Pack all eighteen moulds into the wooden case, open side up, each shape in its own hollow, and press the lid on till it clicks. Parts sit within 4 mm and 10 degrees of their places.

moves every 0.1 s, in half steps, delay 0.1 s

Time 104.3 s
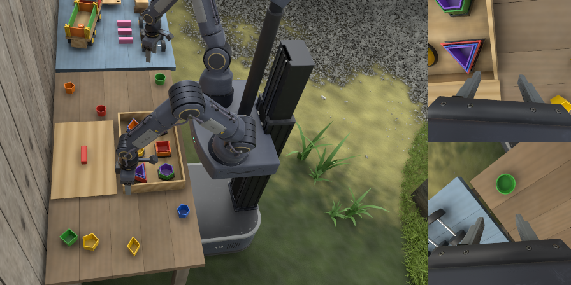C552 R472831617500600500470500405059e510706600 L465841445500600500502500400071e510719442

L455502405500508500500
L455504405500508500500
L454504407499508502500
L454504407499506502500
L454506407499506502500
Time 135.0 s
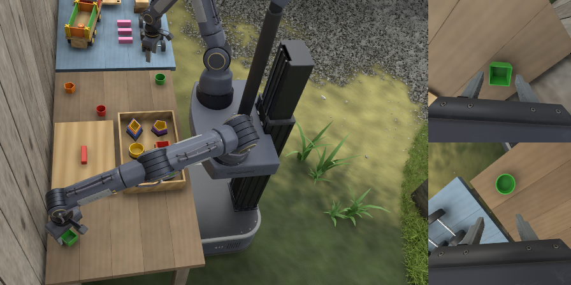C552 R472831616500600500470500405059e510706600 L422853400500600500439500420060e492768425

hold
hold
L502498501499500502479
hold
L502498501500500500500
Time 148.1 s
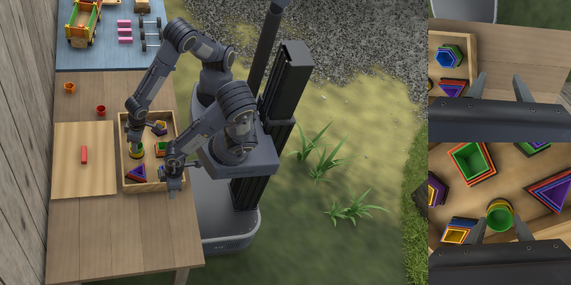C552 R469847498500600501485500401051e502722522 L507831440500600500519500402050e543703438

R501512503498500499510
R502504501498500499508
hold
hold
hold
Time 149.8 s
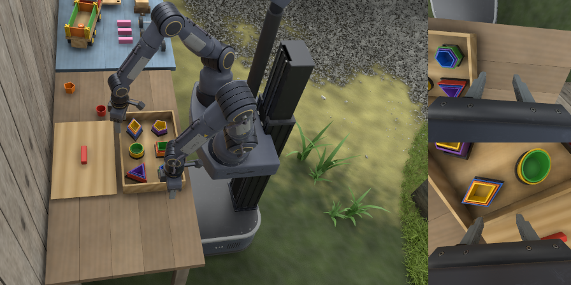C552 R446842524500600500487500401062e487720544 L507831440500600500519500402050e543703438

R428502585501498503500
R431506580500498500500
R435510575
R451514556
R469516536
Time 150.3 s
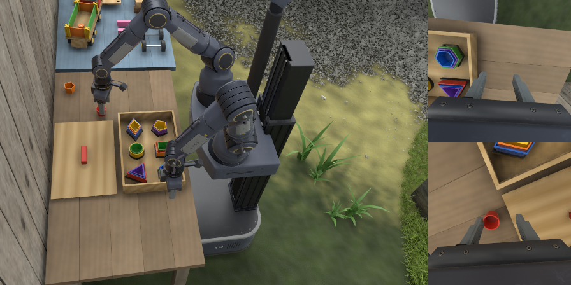C552 R429843544500600500488500401062e479725555 L507831440500600500519500402050e543703438

R487512518
hold
hold
hold
hold
hold
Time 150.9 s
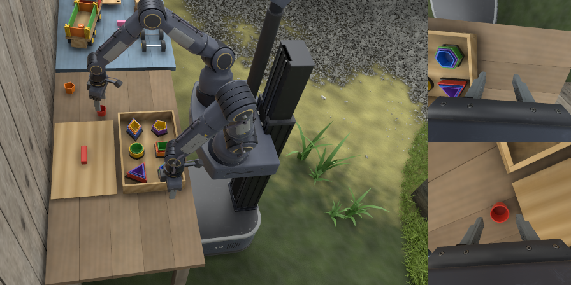C552 R425846549500600500488500401062e476728558 L507831440500600500519500402050e543703438

R501498498
hold
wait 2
R502514501
R504530502
R504534502
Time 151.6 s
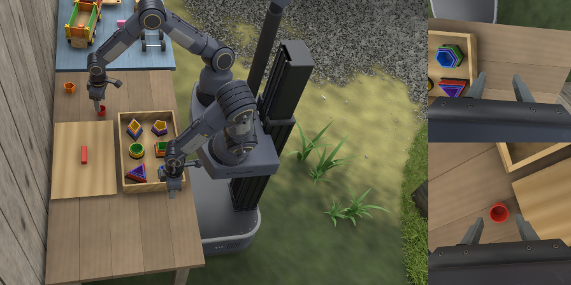C552 R425847549500600500488500401062e475729557 L507831440500600500519500402050e543703438

R501526503
R502516501
R502508501
hold
hold
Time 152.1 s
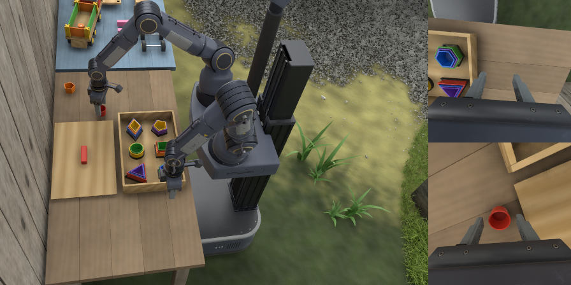C552 R425854549500600500488500401062e472733557 L507831440500600500519500402050e543703438

R502498501500498500477
hold
hold
hold
hold
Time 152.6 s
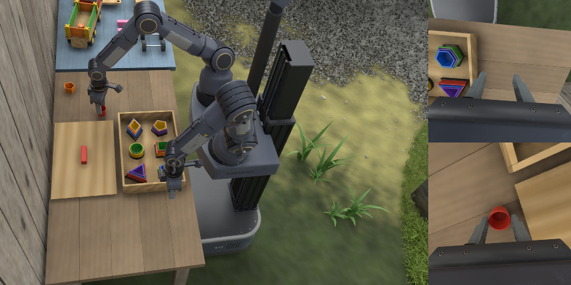C552 R425854549500600500489500401043e472733557 L507831440500600500519500402050e543703438

hold
R503494499
R504472495
R509444491
R526430473
R547434454500502500500
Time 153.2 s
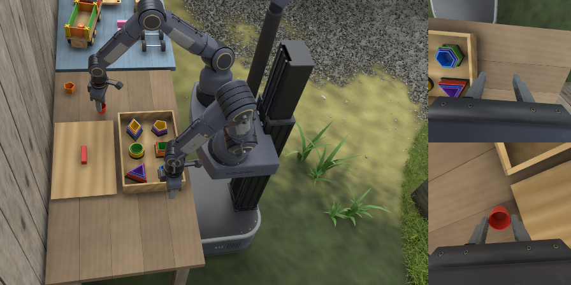C552 R426846547500600500489500401043e475729557 L507831440500600500519500402050e543703438

R559446437
R564462431
R566478427500502500500
R569486425
R572492424
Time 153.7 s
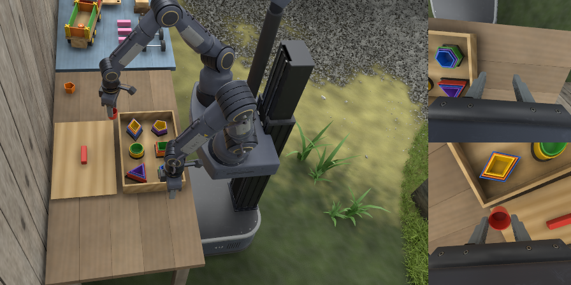C552 R444835527499600500487500401043e491716546 L507831440500600500519500402050e543703438

R570496423
R569502425500502500500
R569508425
R568514428
R560518435498502499500
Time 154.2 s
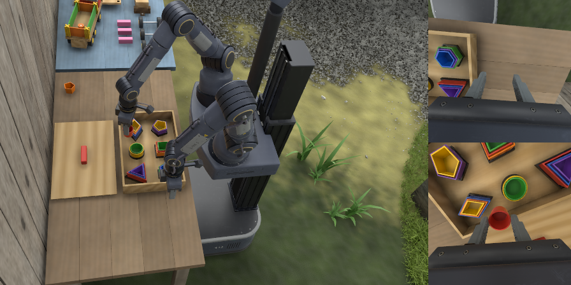C552 R461836508499600500486500401043e500714535 L507831440500600500519500402050e543703438

R545522453
R529520472
R513512486
hold
hold
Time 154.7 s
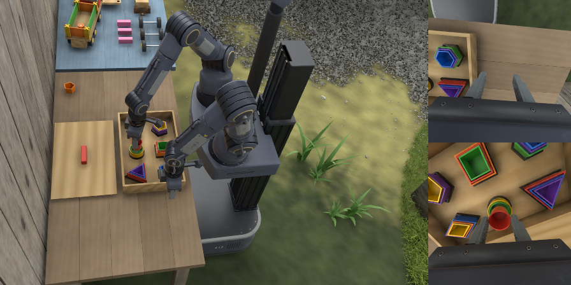C552 R469840498499600500485500401043e504717527 L507831440500600500519500402050e543703438

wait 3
R502498505
hold
R501498503
hold
hold
R502520501
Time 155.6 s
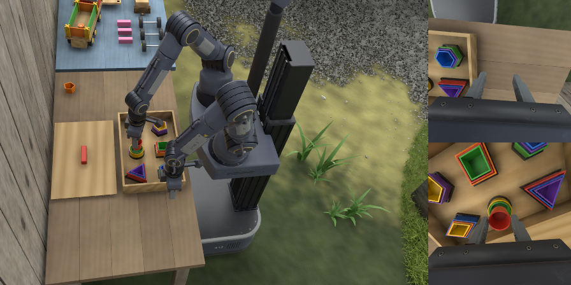C552 R469840498500600500485500401043e504717527 L507831440500600500519500402050e543703438

R502538501
R499540502
R499530502500500500500
R502518501
R502510501500500500510
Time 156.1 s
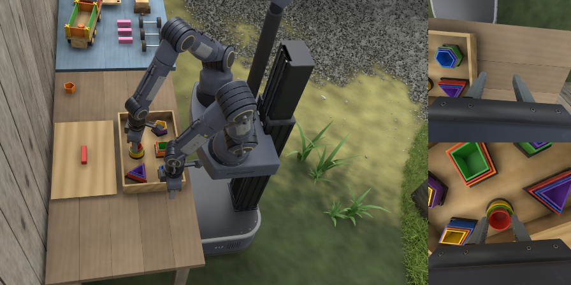C552 R469849498500600500485500401043e500722523 L507831440500600500519500402050e543703438

R501504503500500500509
hold
hold
hold
hold
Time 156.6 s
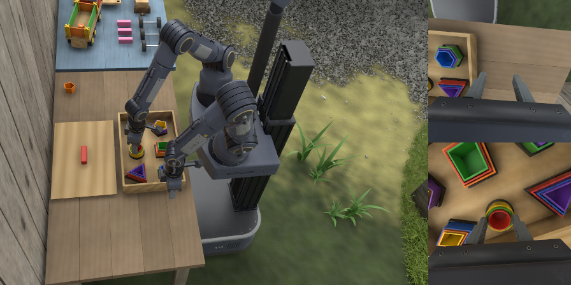C552 R469850498500600500485500401052e500723523 L507831440500600500519500402050e543703438

hold
hold
R493480510500500500511
R478462523
R453462546500498500500
R432472567500496500500
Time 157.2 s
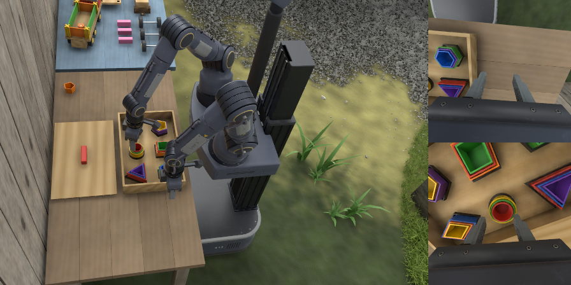C552 R464844503500600500486500401052e499719528 L507831440500600500519500402050e543703438

R424482576500496500500
R420486579500496500500
R421490577500496500500
R420494579500496500500e460514547
R420496579499496502500
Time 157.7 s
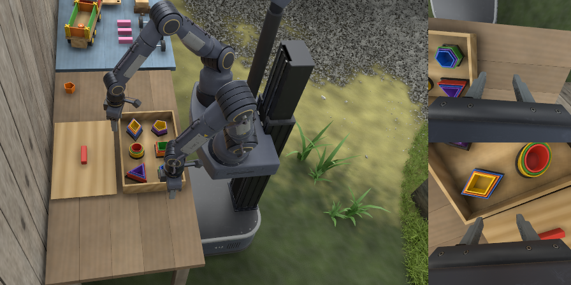C552 R444841522500600500489500401063e489720541 L507831440500600500519500402050e543703438

R421496577499496502500
R421498577500496500500
R418500578500496500500
R420502579500496500500
R421502577502496501500
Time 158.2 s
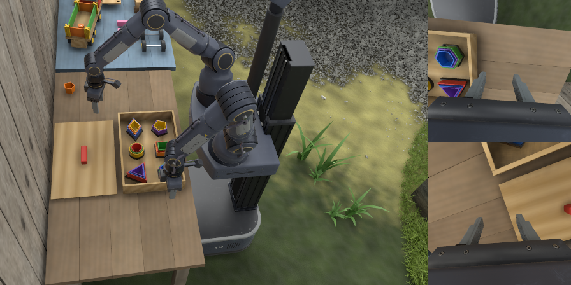C552 R422840543500600499493499400063e478726554 L507831440500600500519500402050e544703438

R422504576501496503500
R422504576499496502500
R418506578500496500500
R419508577500496500500
R425510573499496502500
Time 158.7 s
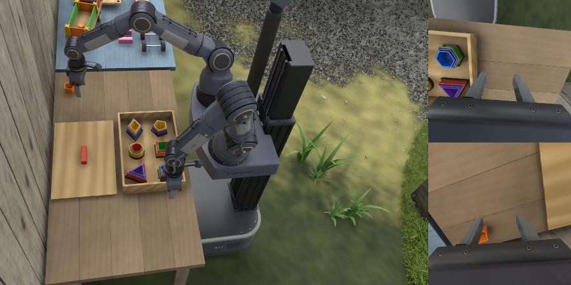C552 R400842564501600500497500400063e467740566 L507831440500600500519500402050e544703438

R428512572
R444516553501498503500
R464516534
R481508516
R495500506500500500500
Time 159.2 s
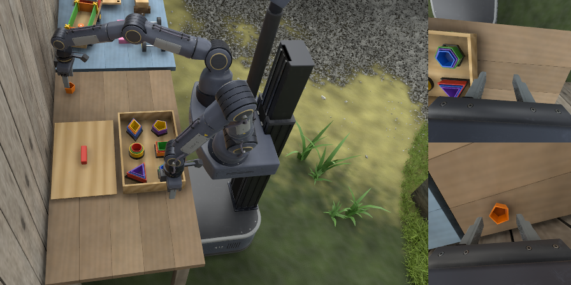C552 R385846578500600500499500400063e460760574 L507831440500600500519500402050e544703438

hold
hold
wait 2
R503498499
R504498497
hold
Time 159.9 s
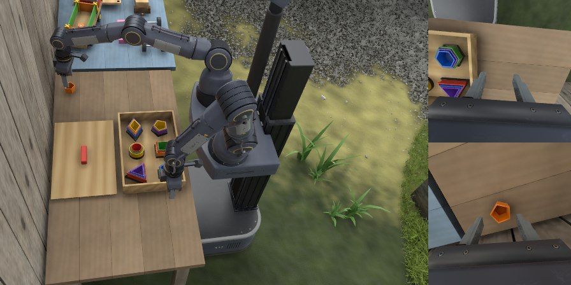C552 R385846578500600500499500400063e459763575 L507831440500600500519500402050e544703438

hold
hold
R504514502
R504530502
R502534501
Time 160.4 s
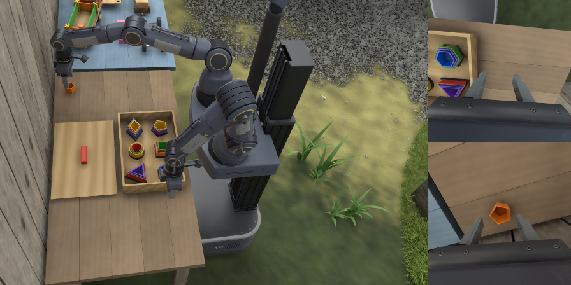C552 R385848578500600500499500400063e459763574 L507831440500600500519500402050e544703438

R502524501
R502516501
R502508501
hold
hold
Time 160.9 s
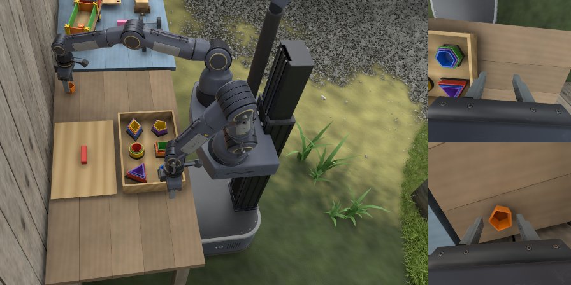C552 R385854578500600500499500400063e458768575 L507831440500600500519500402050e544703438

R503498499500500500478
hold
hold
hold
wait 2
R504494500
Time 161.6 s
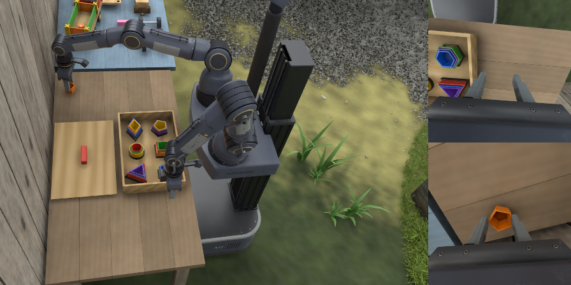C552 R385854578500600500499500400044e458768574 L507831440500600500519500402050e544703438

R515480496500498500500
R530464488499494502500
R556458476501492503500
R581464465500490500500
R597470460501488498500
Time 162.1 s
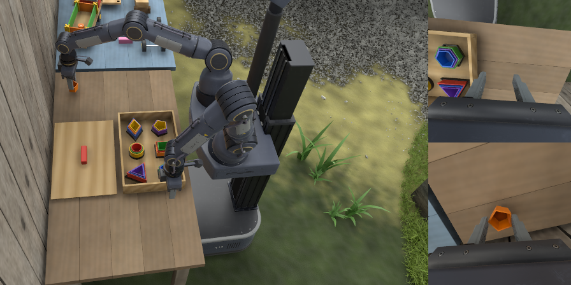C552 R391848576499600500503500400044e462753573 L507831440500600500519500402050e544703438

R605474457501486498500
R603476456501486498500
R605478457499486497500
R607480456499484497500
R606482455500486500500
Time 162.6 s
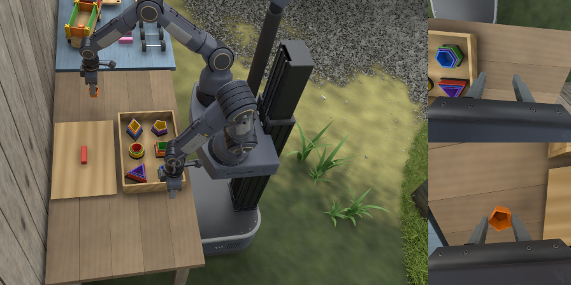C552 R417841564499600500515500401044e474728569 L507831440500600500519500402050e544703438

R606484455500486500500
R605486457499486497500e546454478
R603486456499486497500e547458476
R605488457501486498500e548462479
R605490457500486500500
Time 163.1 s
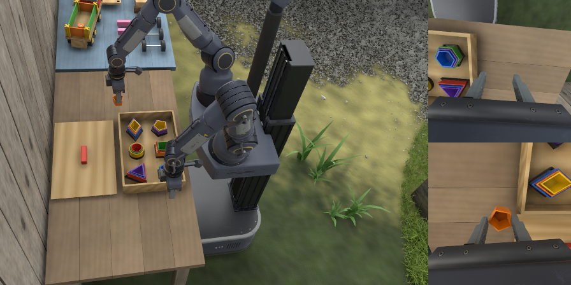C552 R445837552499600500529500404044e488714564 L507831440500600500519500402050e543703438

R606490455500486500500
R603494456501486498500
R603498456501486498500
R599504459498486499500
R597510460498486499500
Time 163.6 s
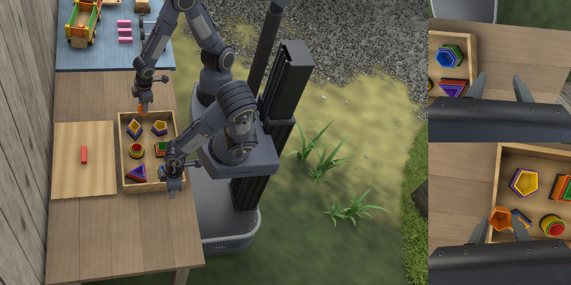C552 R473835539499600500541501409044e501706557 L507831440500600500519500402050e543703438

R574520471500490500500
R544526481500494500500
R522518491
hold
R504500502
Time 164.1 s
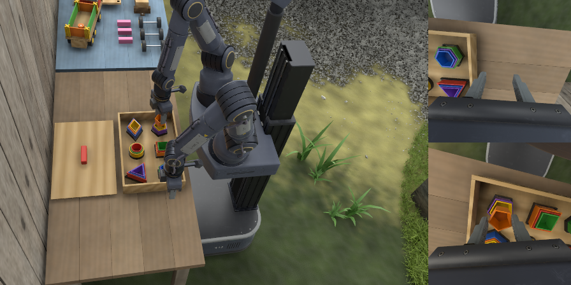C552 R490840532499600500548500412044e505706547 L507831440500600500519500402050e543703438

hold
hold
R500514500
R500534500
R499540502
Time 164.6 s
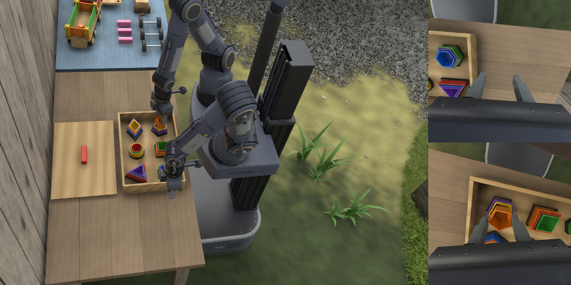C552 R490844532500600500548500412044e502709544 L507831440500600500519500402050e543703438

R499532502
R502520501
R502512501500500500510
R502506501500500500508
hold
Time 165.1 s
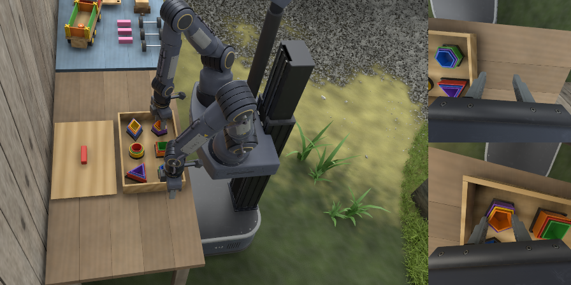C552 R490850532500600500548500412044e498713540 L507831440500600500519500402050e543703438

hold
hold
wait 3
R499500502
hold
hold
